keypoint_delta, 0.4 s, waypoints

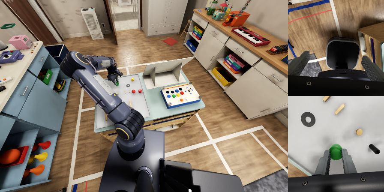R -249 669 587, 0 100 0, -42 0 -91, 23. L -465 378 -148, 0 100 0, 12 0 99, 110. Base. Head -83 57. Camera 754, 0 83 55, 100 0 0

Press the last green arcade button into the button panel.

R644487457492499478512499520 L500500500 B500500500 E501500
